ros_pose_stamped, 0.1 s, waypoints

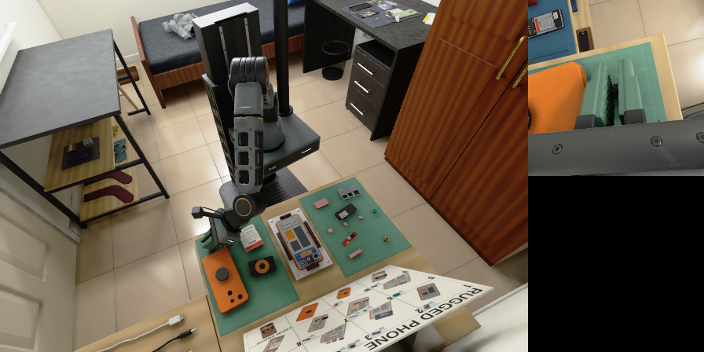R 408 -402 25, -17 -74 -65, -98 22 0, 9. Base. Camera 825 -391 749, -58 27 -77, 51 86 -8
pose: {position: {x: 0.4078, y: -0.4022, z: 0.0249}, orientation: {x: 0.569, y: -0.708, z: 0.260, w: 0.327}}
gripper: {position: 0.0088}
base: {forward: 0.0000, left: 0.0000, turn_left: 0.000}

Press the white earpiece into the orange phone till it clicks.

pose: {position: {x: 0.4129, y: -0.3936, z: 0.0449}, orientation: {x: 0.570, y: -0.708, z: 0.260, w: 0.327}}
gripper: {position: 0.0000}
base: {forward: 0.0002, left: 0.0000, turn_left: 0.000}
